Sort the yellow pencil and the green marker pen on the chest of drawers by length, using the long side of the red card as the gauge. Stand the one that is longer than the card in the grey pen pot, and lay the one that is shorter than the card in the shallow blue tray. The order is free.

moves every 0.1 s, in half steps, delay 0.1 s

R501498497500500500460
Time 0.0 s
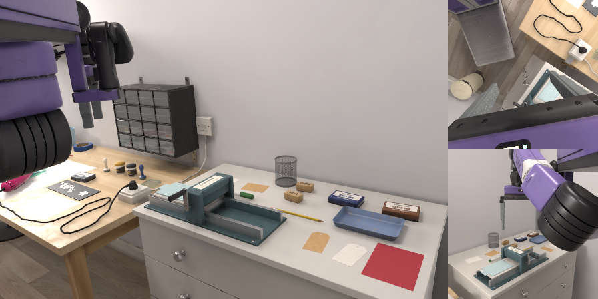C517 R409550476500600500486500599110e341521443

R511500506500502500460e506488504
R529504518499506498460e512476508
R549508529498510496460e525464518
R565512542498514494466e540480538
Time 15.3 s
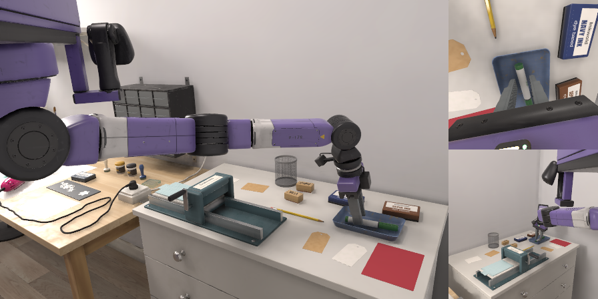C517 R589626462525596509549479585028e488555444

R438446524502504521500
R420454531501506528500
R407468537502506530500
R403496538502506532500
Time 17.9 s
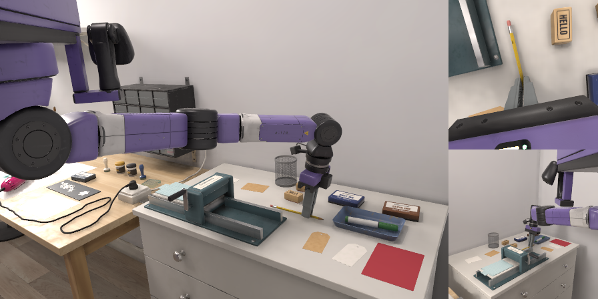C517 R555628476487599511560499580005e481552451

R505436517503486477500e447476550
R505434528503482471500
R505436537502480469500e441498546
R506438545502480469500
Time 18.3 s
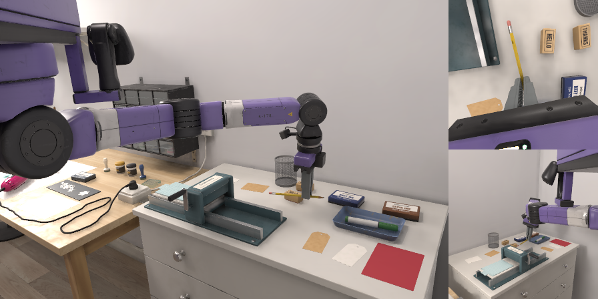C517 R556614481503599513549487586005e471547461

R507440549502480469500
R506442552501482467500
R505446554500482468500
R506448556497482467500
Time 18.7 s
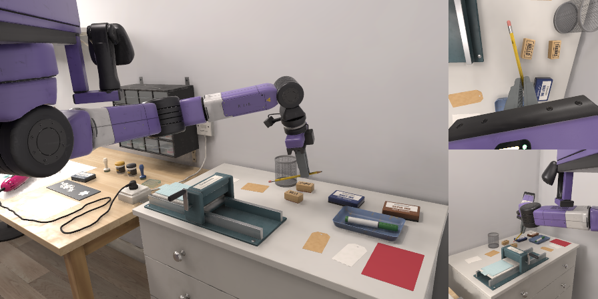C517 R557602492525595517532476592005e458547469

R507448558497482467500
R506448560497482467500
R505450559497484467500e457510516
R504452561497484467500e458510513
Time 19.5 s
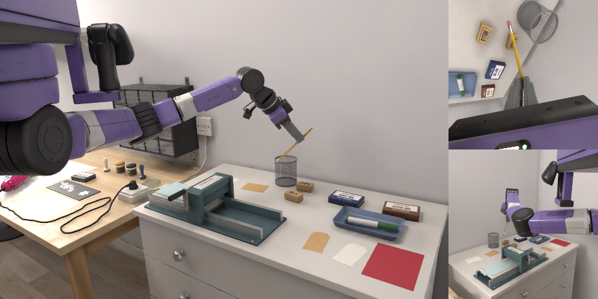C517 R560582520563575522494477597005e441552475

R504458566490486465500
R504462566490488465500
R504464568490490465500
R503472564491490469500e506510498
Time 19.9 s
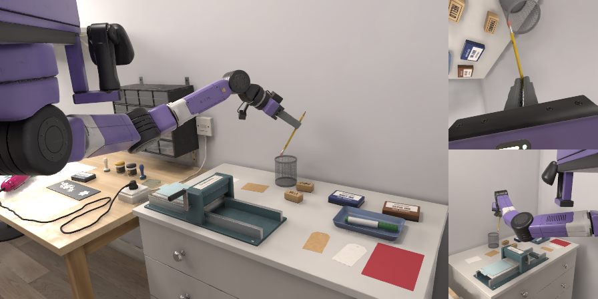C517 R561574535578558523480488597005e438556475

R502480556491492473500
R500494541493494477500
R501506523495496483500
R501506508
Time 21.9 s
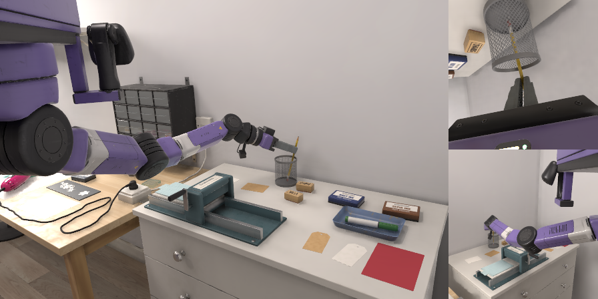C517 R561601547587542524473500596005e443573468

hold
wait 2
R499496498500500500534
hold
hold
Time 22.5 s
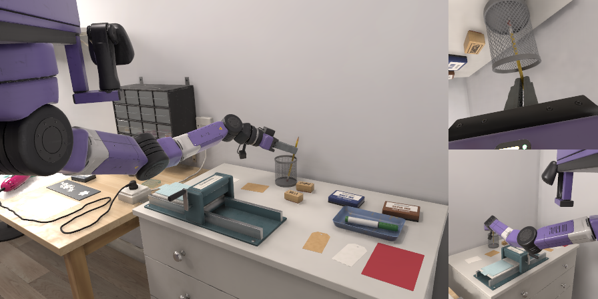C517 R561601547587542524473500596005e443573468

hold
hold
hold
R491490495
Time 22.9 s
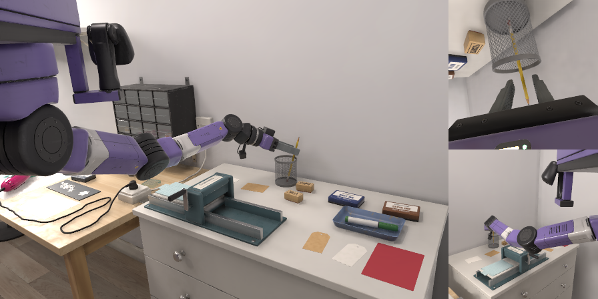C517 R561601547587542524473500596039e443573468

R480480493
R466468490
R457456485
R450446484
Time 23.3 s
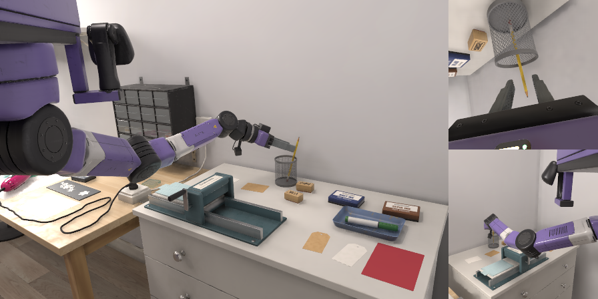C517 R556597546587542525473500596039e438575469

R450438484e440498512
R455436486e449490513
R460438488e459488511
R469448489
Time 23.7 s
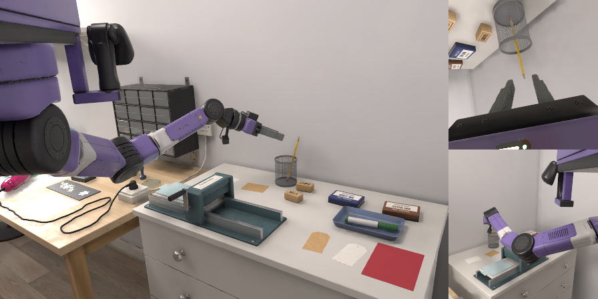C517 R545584543587542525473500596039e425576471

R477458492
R487472495
R494486496
R498494496
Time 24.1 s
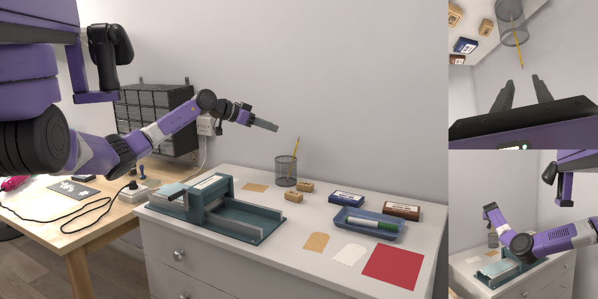C517 R541577542587542525473500596039e420574472

hold
hold
hold
hold
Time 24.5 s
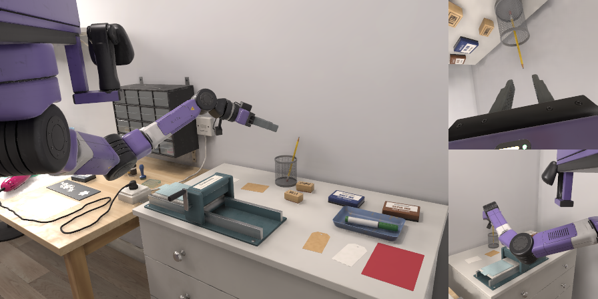C517 R541577542587542524473500596039e420574472

hold
hold
hold
hold
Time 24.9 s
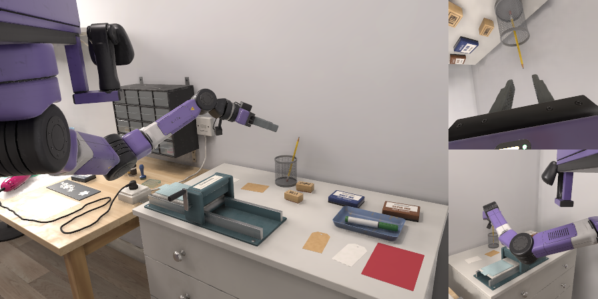C517 R541577542587542524473500596039e420574472

done
